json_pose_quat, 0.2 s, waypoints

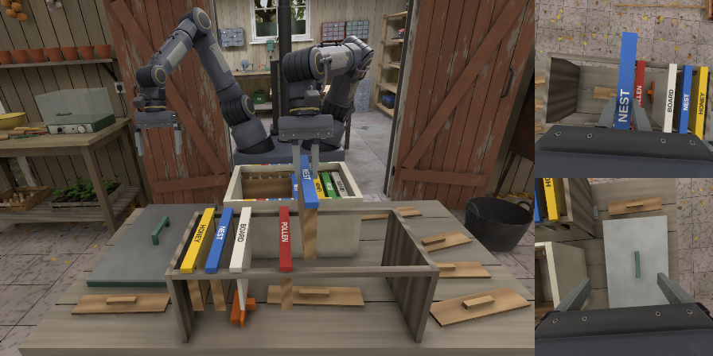R 406 -410 343, 26 0 -97, 0 -100 0, 110. L 681 25 376, 34 0 -94, 1 -100 0, 24. Base. Camera 1251 -23 639, -90 -6 -43, -4 100 -5
{"right": {"position": [0.406, -0.410, 0.343], "rotation": [0.002, -0.991, -0.001, -0.132], "gripper": 0.110}, "left": {"position": [0.681, 0.025, 0.376], "rotation": [0.001, -0.985, -0.003, -0.173], "gripper": 0.024}, "base": [0.000, 0.000, 0.000]}

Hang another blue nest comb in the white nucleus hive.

{"right": {"position": [0.405, -0.410, 0.343]}, "left": {"position": [0.651, 0.021, 0.399], "rotation": [0.002, -0.985, -0.003, -0.173], "gripper": 0.000}}
